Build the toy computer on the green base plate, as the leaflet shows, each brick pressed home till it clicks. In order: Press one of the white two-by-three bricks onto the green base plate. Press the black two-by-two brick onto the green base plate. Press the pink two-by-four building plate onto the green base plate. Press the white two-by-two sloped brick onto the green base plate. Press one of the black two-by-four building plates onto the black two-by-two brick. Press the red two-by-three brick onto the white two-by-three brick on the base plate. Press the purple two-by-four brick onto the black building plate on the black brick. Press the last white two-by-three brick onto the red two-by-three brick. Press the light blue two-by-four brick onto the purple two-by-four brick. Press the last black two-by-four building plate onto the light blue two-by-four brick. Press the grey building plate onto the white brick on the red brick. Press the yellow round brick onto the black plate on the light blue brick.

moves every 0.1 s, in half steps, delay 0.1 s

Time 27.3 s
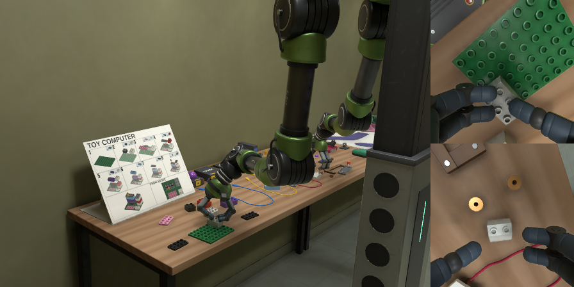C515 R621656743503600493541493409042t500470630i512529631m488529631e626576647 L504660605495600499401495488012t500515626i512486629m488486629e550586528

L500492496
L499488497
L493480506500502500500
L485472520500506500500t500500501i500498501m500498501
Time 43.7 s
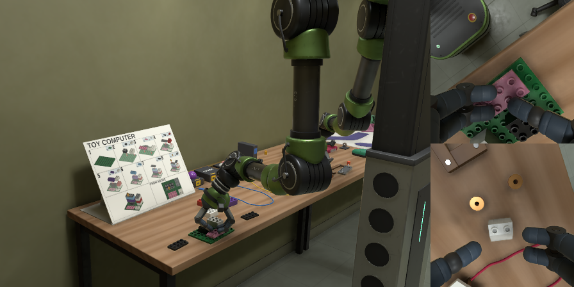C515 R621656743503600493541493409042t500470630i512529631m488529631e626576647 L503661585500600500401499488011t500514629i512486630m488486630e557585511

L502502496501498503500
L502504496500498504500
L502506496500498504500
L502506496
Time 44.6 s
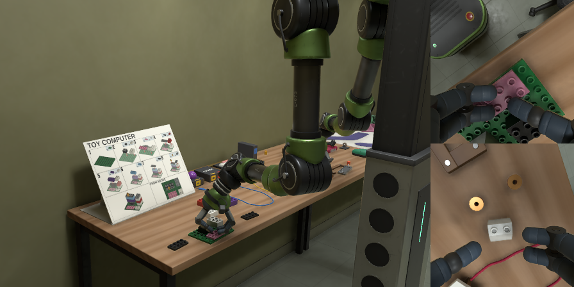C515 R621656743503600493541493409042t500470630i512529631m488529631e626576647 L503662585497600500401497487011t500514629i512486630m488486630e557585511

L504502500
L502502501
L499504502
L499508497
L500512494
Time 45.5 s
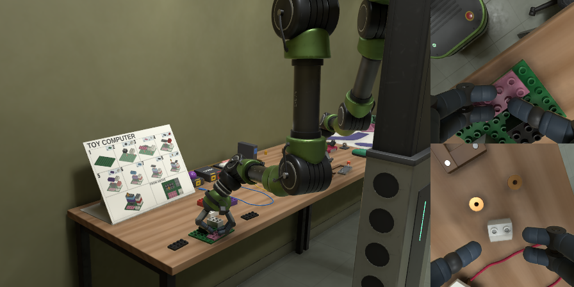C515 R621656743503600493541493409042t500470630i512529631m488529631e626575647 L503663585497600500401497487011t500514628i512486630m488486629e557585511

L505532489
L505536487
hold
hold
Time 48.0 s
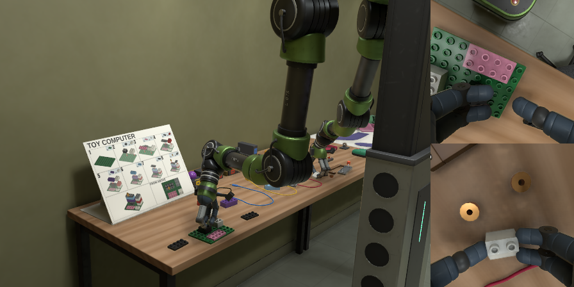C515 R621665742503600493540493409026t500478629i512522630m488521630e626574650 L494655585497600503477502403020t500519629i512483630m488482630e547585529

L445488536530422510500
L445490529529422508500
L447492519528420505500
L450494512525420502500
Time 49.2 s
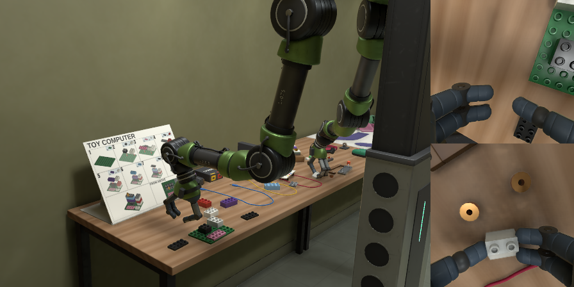C515 R621665742503600493540493409026t500478629i512522630m488521630e626574650 L474652588479596516590526464020t500519629i512483630m488482630e538584532

L516504455498420473500
L525506454495420470500
L537508452489422468500
L540508454488422467500
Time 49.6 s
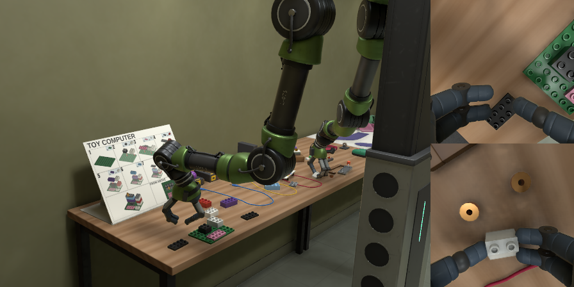C515 R621665742503600493540493409026t500478629i512522630m488521630e626574650 L477653581488599508599511508020t500519629i512483630m488482630e540585529

L528506464491422475500
L508504475495418485500
L492504484499416493500
L484504487501414498500
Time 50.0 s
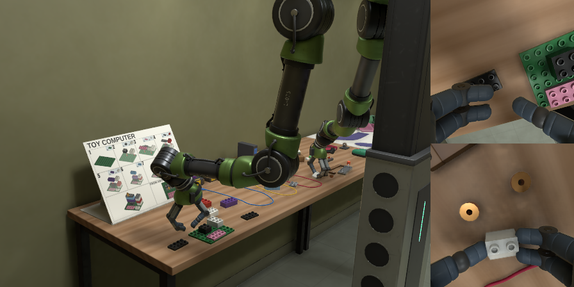C515 R621665742503600493540493409026t500478629i512522630m488521630e626574651 L481654575500600500586500551020t500519629i512483630m488482630e543585527

L483504489500414500500
L483506489499414502500
L482504491499414502500
L482504491500414500500
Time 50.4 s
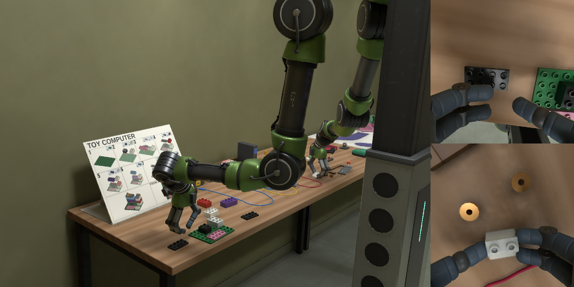C515 R621665742503600493540493409026t500478629i512522630m488521630e626574651 L478656574500600500547500588020t500519629i512483630m488482630e548586524

L482504491502414501500
L483506489502418501500
L487506490499432502500
L490506494499448502500
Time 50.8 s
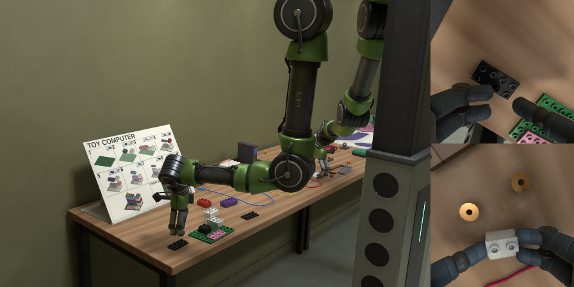C515 R621665742503600493540493409026t500478629i512522630m488521630e626574651 L476656572501600500506500600020t500519629i512483630m488482630e553586522

L493504495499470502500
hold
hold
hold
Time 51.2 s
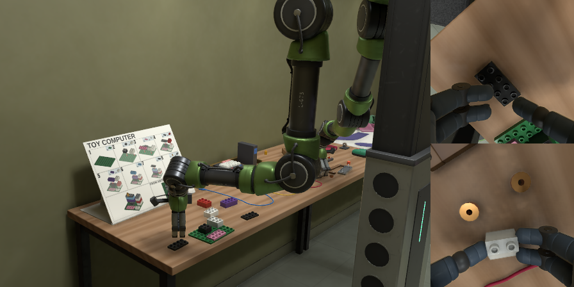C515 R621665742503600493540493409026t500478629i512522630m488521630e626574651 L474657572500600500488500599020t500519629i512483630m488482630e555586521

L501500498
hold
R501484498
R501462498
R499426497
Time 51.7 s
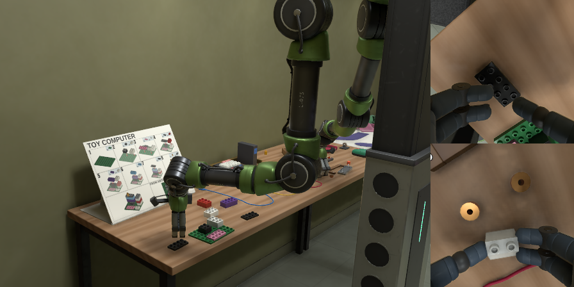C515 R621663743503600493540493409026t500478629i512522630m488521630e626574650 L474657572500600500489500599020t500519629i512483630m488482630e555586521

R498386495501498498500
R488368482501484498500
R472378458498460499500
R455410436498438499500
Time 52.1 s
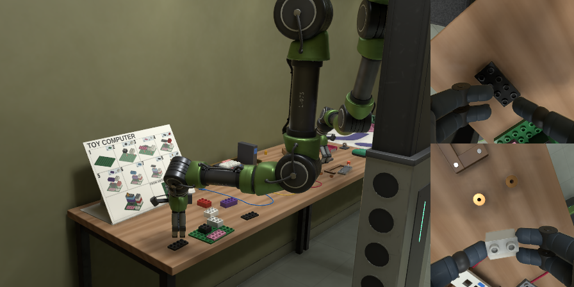C515 R619644740504600494547493412026t500478629i512522630m488521630e626578642 L474657572500600500489500599020t500519629i512483630m488482630e555586521

R445444424498424499500
R439470417500416500500
R438484414499414502500
R438488414497412501500
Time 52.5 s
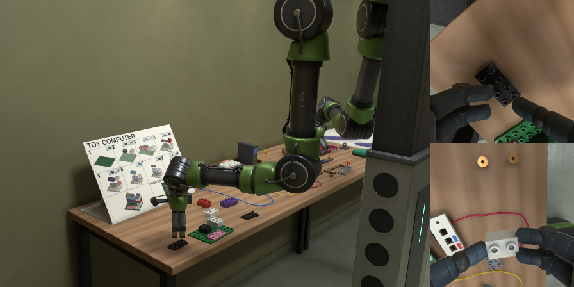C515 R610637728507600496580492441026t500478629i512522630m488521630e624581633 L474657572500600500489500599020t500519629i512483630m488482630e555586521

R438490414497412501500
R437490416497412501500
R437490416499414502500
R437490416499414502500
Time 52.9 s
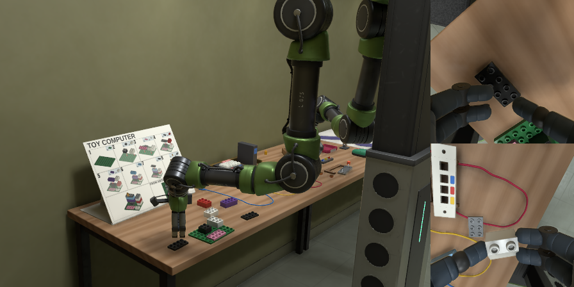C515 R599635712508600500599492492026t500478629i512522630m488521630e623583626 L474657572500600500489500599020t500519629i512483630m488482630e555586521

R439490415497414501500
R439492415498414499500
R439494417498414499500
R439500417500416500500
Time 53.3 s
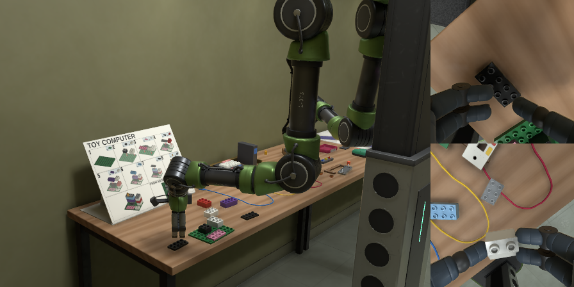C515 R590634700508600503594491534026t500478629i512522630m488521630e622584621 L474657572500600500489500599020t500519629i512483630m488482630e555586521

R437504421499416502500
R433506432507416503500
R424506448515418506500
R417506460522420509500
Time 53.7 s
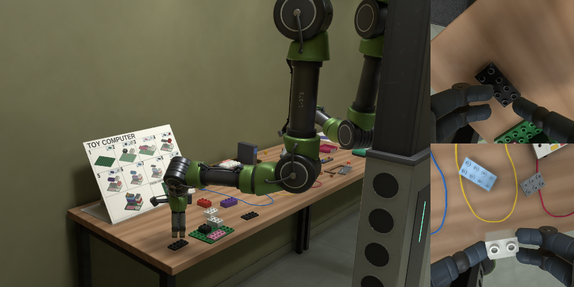C515 R579635689504599510567490573026t500478629i512522630m488521630e621585616 L474657572500600500489500599020t500519629i512483630m488482630e555586521

R410506466526420511500
R408506461526420511500
R407504454525420508500
R407504447523420507500
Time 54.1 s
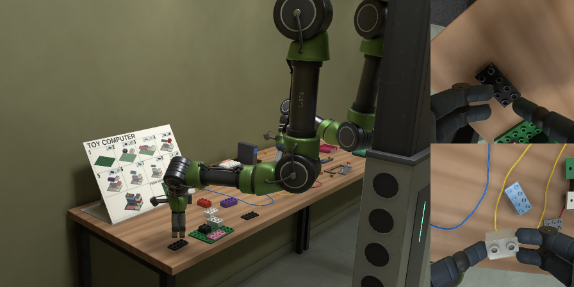C515 R564636683491597523529480594026t500478629i512522630m488521630e620585613 L474657572500600500489500599020t500519629i512483630m488482630e555586521

R407504441522418505500
R409506433521418502500
R409506426519420501500
R411506421520420499500
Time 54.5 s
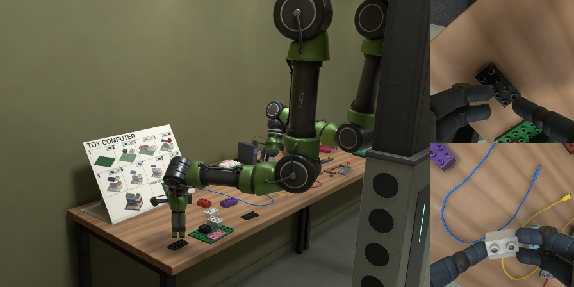C515 R548637673477593528485468594026t500478629i512522630m488521630e618585612 L474657572500600500489500599020t500519629i512483630m488482630e555586521

R413506417518420499500
R417506412518420499500
R421508408516420498500
R427512404515420495500
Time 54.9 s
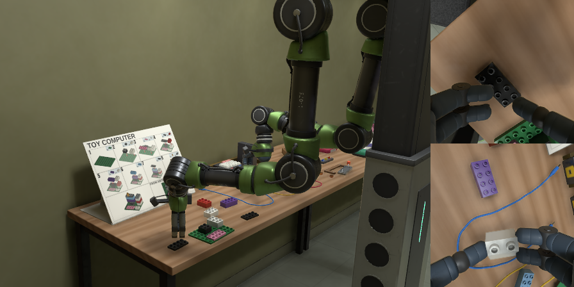C515 R534638659466591525446460574026t500478629i512522630m488521630e615585611 L474657572500600500489500599020t500519629i512483630m488482630e555586521

R432516401514420493500t500507497i500492496
R440520398513420490500
R446524394512422487500
R455528393510422485500
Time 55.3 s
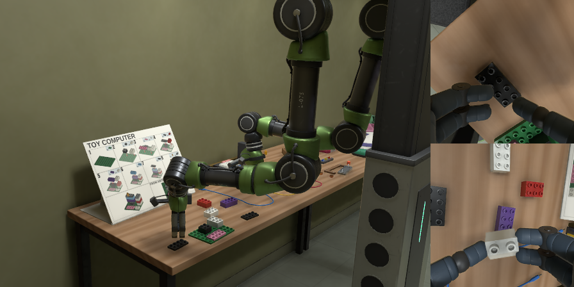C515 R523642642462591515417459538026t500478629i512521630m488521630e611584610 L474657572500600500489500599020t500519629i512483630m488482630e555586521

R463532394511422483500
R468532397509420482500
R477534398508420480500
R484532401507420477500
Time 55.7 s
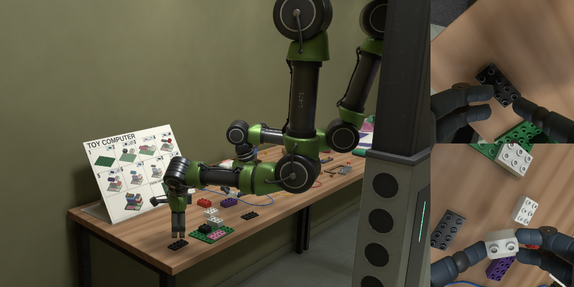C515 R517647624467594504406467495026t500478629i512521630m488521630e604583607 L474657572500600500489500599020t500519629i512483630m488482630e555586521

R493534405507420473500
R502532410506422470500
R510534418505422467500
R507532425504426469500
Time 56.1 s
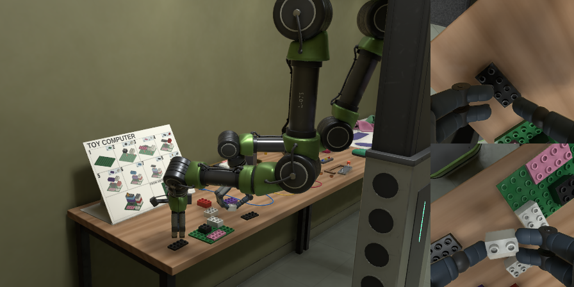C515 R517653609483598497414483452026t500478629i512521630m488521630e597581604 L474657572500600500489500599020t500519629i512483630m488482630e555586521

R494532431503428477500
R482532443503440488500
R482534460500458496500
R487528478500476500500
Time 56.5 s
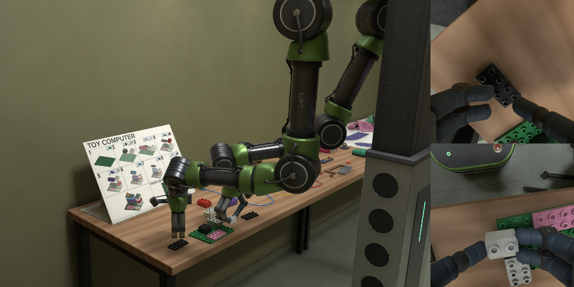C515 R515659599495600494435492425026t500478629i512521630m488521630e589578599 L474657572500600500489500599020t500519629i512483630m488482630e555586521

R496518490
hold
hold
R502500501500500500500
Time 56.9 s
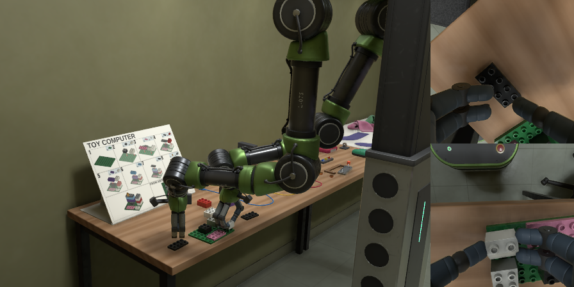C515 R515661597495600494438492422026t500478629i512521630m488521630e588578599 L474657572500600500489500599020t500519629i512483630m488482630e555586521

hold
hold
R504502500501502503500
R507504499502504505500
R507506499502504505500
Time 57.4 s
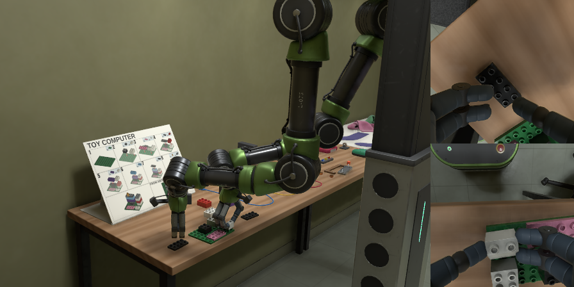C515 R515662597495600494438492422026t500478629i512521630m488521630e588578599 L474657572500600500489500599020t500519629i512483630m488482630e555586521

R504506500
R501504498501502503500
hold
R501502498
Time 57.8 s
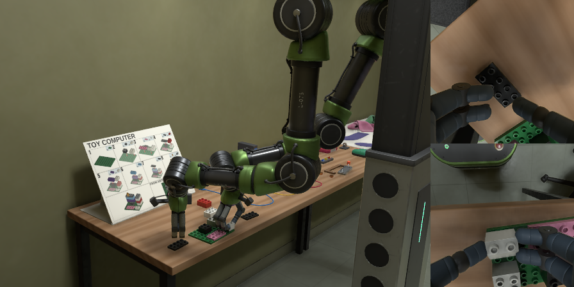C515 R515663597492600495437492423026t500478629i512521630m488521630e589578598 L474657572500600500489500599020t500519629i512483630m488482630e555586521

R505502498
R506500500
R506500502
R503500503
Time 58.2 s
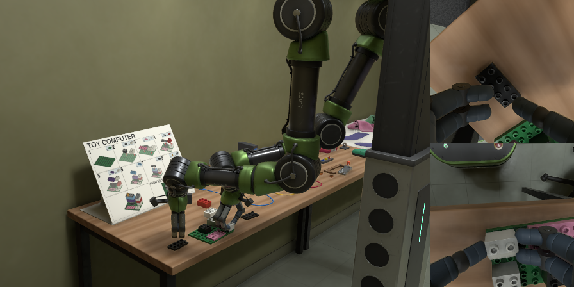C515 R515663597492600496437492423026t500478629i512521630m488521630e590578599 L474657572500600500489500599020t500519629i512483630m488482630e555586521

R500502504
R501506503
R504510502
R504514500
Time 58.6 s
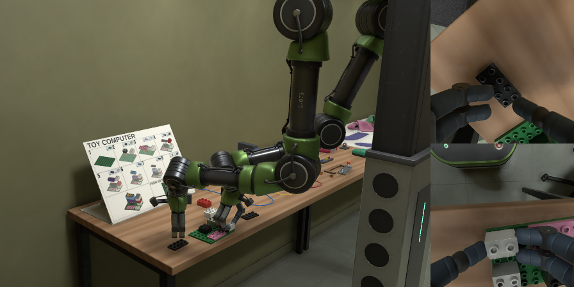C515 R515663597492600496437492423026t500478629i512521630m488521630e589578599 L474657572500600500489500599020t500519629i512483630m488482630e555586521

R506516500
R508518501
R508522501
hold
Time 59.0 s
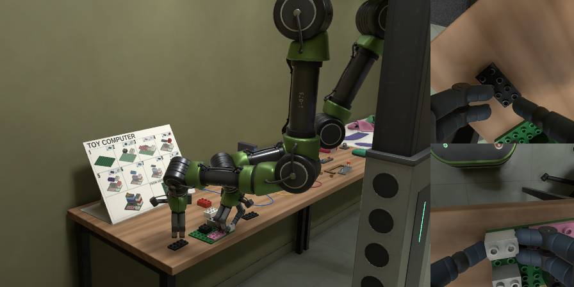C515 R515664597492600496437491423026t500478628i512521629m488521629e589578599 L474657572500600500489500599020t500519629i512483630m488482630e555586521

R508520501t500508497i500493499
hold
hold
R506512500t500504499i500496500m500496500 L500518500
R504504500t500500501i500499500m500499500 L500536500500498500500
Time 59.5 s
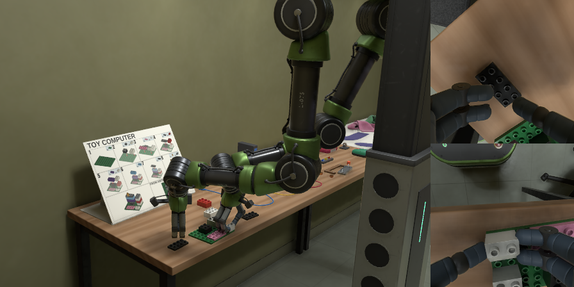C515 R515664597492600496437491423025t500479627i512521628m488522628e589578599 L474657572500600500489500599020t500519629i512483630m488482630e554586521

R503498499t500498500i500501500m500501500 L501546498
R500494500t500497500i500502500m500502500 L501540498
R500494500t500496500i500503500m500504500 L503524499
Rt500496500i500503499 Lt500496500i500504500m500504500
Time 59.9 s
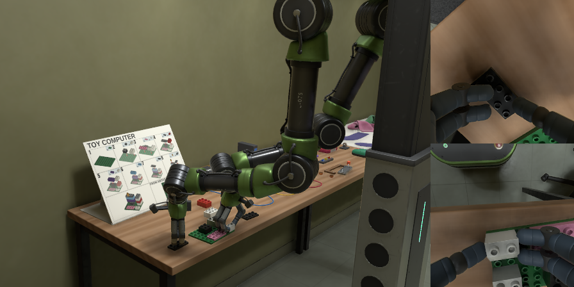C515 R515664597492600496437492423030t500476627i512523629m488523628e589578599 L474664571500600500488500599020t500519629i512483630m488482630e553586522

R503494499i500503499 L504504500t500495500i500504501m500505500
Rt500497501i500503501m500503501 L504504500t500495500i500504501
Rt500498502i500503502 Lt500501500i500504501m500505500
R502494501t500502502i500498502m500498502 Lt500499500i500501500m500501500
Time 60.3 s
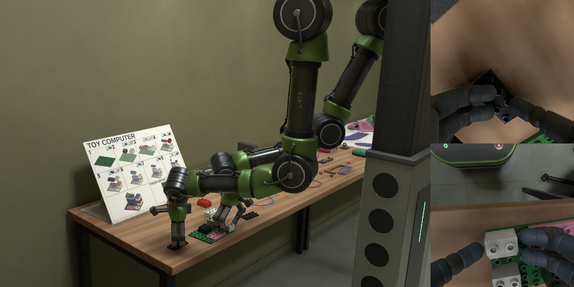C515 R515663597492600496437492423037t500472628i512527629m488527629e589578599 L474665571499600500488500599013t500515630i512486630m488485631e553586522

R504476506t500507502i500494502m500494502 Lt500496498i500502499m500502499
R508456516t500502500i500499500m500499500 Li500501499
R527452552t500502500i500498500m500498500 Lm500502499
R547462592501500498500t500505500i500495500m500495500
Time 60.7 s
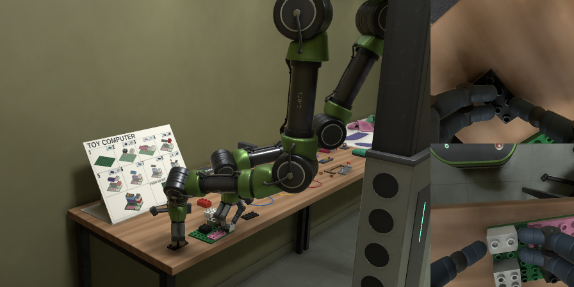C515 R515659599492600496437492423031t500476629i512524630m488524630e592580600 L474665572500600500488500599012t500515629i512486630m488486631e553586522

R563478627502502496500t500505500i500495500m500495500 Lt500497499i500503499m500503499
R571490643i500495500m500495500
R576496649503502497500t500502499i500499499m500499499 Lt500496498i500504499m500504498
R577500650503500497500t500504498i500497499m500497499
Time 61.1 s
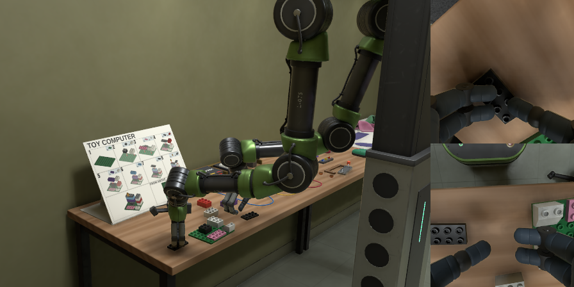C515 R525655619494600496436493423022t500480629i512520630m488520630e603583606 L474665572499600500488500599011t500514628i512486630m488486631e553586522

R577500652503500497500t500501500i500499500m500499500 Lt500495497i500505498
R575500651504500495500t500503499i500498500m500498500 Lt500494497m500505497
R575500651t500499501i500501501m500501501
R575500651504500495500i500500501m500500501
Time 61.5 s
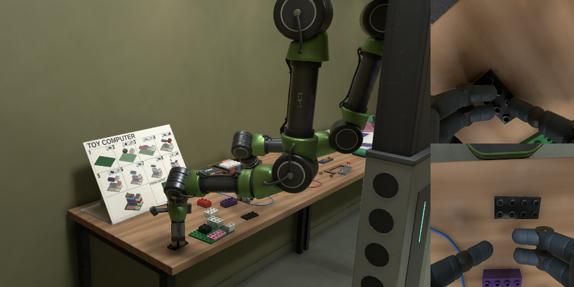C515 R537655644496600497436494423018t500482628i512518630m488518630e610584609 L474665572499600500488500599011t500514628i512486630m488486631e553586522

R575500651
R575500651504502495500
R574500653
R574500653506502496500
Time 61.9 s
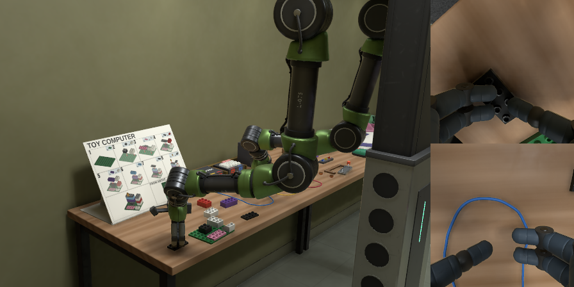C515 R549656669498600497436496424020t500481629i512518631m488518631e611584614 L474665572499600500488500599011t500514628i512486630m488486630e553586522

R571500650
R570500643
R557500620503500497500
R545500592503500497500
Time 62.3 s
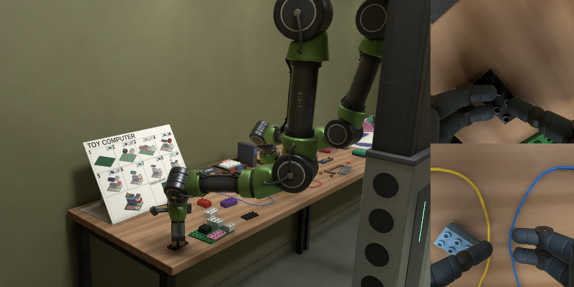C515 R560656693499600499435498424020t500481629i512518631m488518631e609583622 L474665572499600500488500599011t500514628i512486630m488486630e553586522

R527500556
R513498527
hold
hold
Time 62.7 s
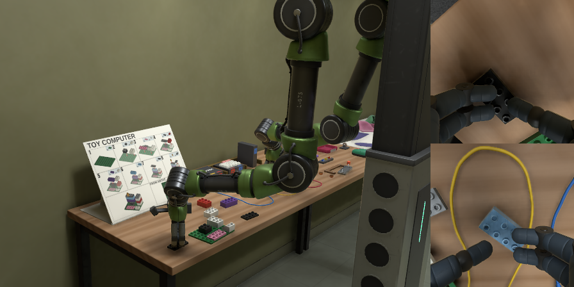C515 R565656703500600500435500424020t500481629i512518631m488518631e608582625 L474665572499600500488500599011t500514628i512486630m488486630e553586522

hold
hold
L510482506
L521462517
L548442547
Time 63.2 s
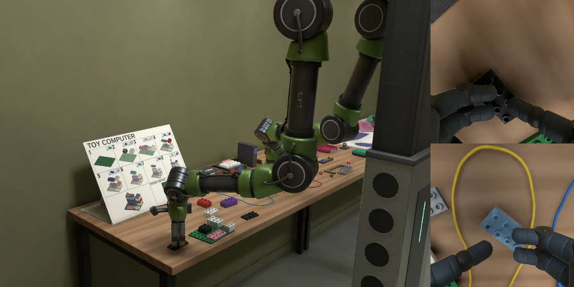C515 R564656703500600500435500424020t500481629i512518631m488518631e608582625 L475664572500600500488500599011t500514628i512486630m488486630e554586521

L575438576
L594450594502500501500
L597470597
L577494576
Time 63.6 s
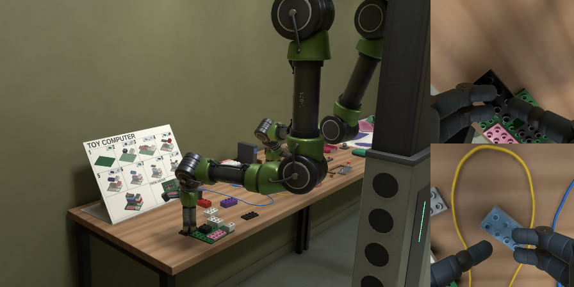C515 R565656703500600500435500424020t500481629i512518631m488518631e608582625 L486655584499600500488500599011t500514628i512486630m488486630e558585517

L552510553
L526512526
L511508511
hold
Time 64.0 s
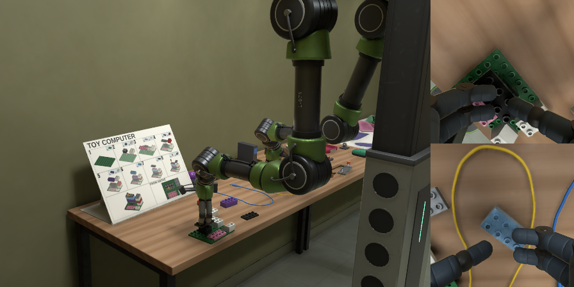C515 R564656703500600500435500424020t500481629i512518631m488518631e608582625 L494656593499600500488500599011t500514628i512486630m488486630e558585516

hold
hold
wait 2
L502502501501498503500
L504506502500498504500
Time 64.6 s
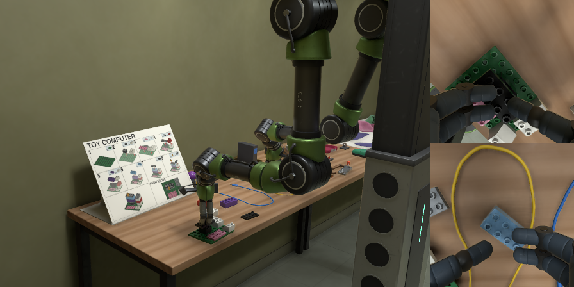C515 R564656703500600500435500424020t500481629i512518631m488518631e608582625 L494656594499600501488499599011t500514628i512486630m488486630e558585516

L504508502500498504500
L503508499
L499506497
hold
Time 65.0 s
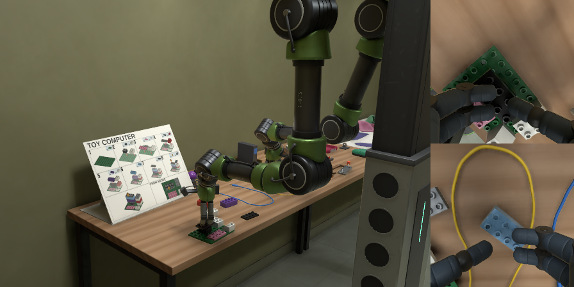C515 R564656703500600500435500424020t500481629i512518631m488518631e608582625 L495657594497600501487499599011t500514628i512486630m488486630e558585515

L500502496
L503502497
L505502498
L506502500
L503502503
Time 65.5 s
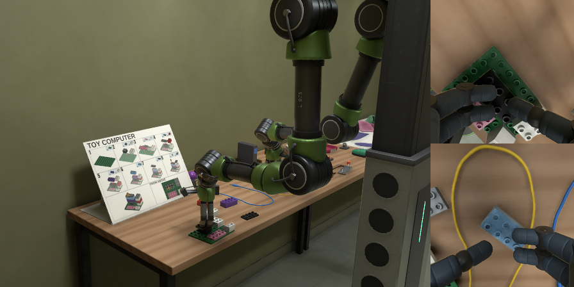C515 R564656703500600500435500424020t500481629i512518631m488518631e608582625 L495658594497600501487499599011t500514628i512486630m488486630e558585515

L499502502
L500508500
L502514494
L503518493
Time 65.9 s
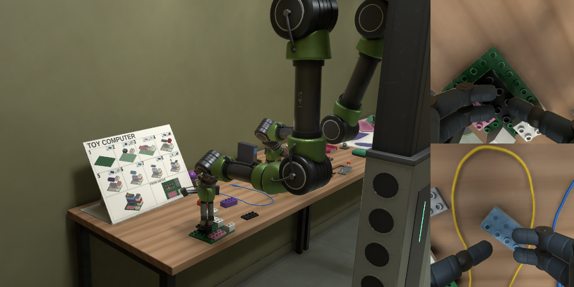C515 R565656703500600500435500424020t500481629i512518631m488518631e608582625 L495658594497600501487499599011t500514628i512486630m488486630e558585516

L504520491
L504526491500500500500
L505530489i500505498m500504499
L505530489
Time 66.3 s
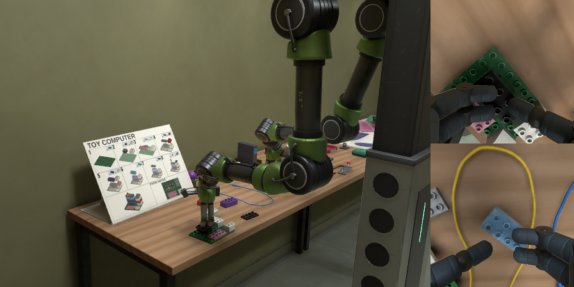C515 R565656703500600500435500424020t500481629i512518631m488518631e608582625 L495659594496600501487498599011t500514627i512486629m488486629e558585516

hold
hold
L503520493t500495499i500503500
L502512494t500498500i500501500m500501500
L502504496t500501500i500499500m500499500
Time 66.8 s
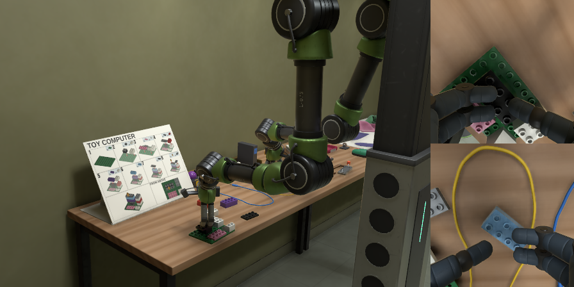C515 R565656703500600500435500424020t500481629i512518631m488518631e608582625 L495659594496600501487498599011t500515627i512486628m488486629e558585516

L501498498t500502500i500498500m500498500
L501494498
L500490500
L501480509
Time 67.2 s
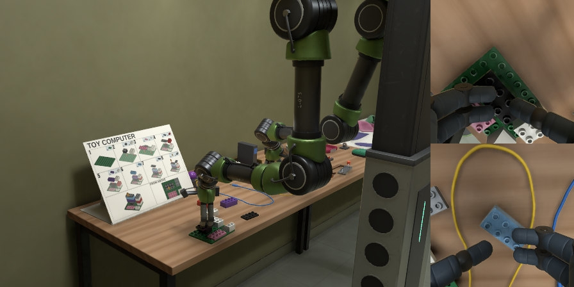C515 R564656703500600500435500424020t500481629i512518631m488518631e608582625 L495658594497600501487499599014t500516627i512485628m488485629e558585515

L502470527t500501501i500498501m500498501
L502474565500502500500t500502502i500498502
L501482604501504498500m500498501
L502494634499504497500
